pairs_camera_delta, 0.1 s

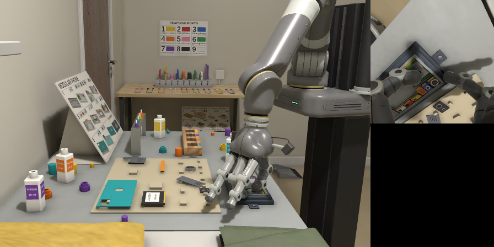R 161 179 943, -7 98 16, -67 7 -74, 37, tips 0 -31 154, 30 125 157, 0 30 160, -30 122 159. Camera 407, 2 -97 -23

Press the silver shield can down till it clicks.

position x=-1 y=+16 z=+2 rotation rx=-0.3 ry=+0.0 rz=+0.3 grip=+1 thumb thumb_x=+0 thumb_y=-1 thumb_z=+3 index index_x=+0 index_y=+0 index_z=+0 middle middle_x=+0 middle_y=+0 middle_z=+0 ring ring_x=+0 ring_y=+3 ring_z=-3
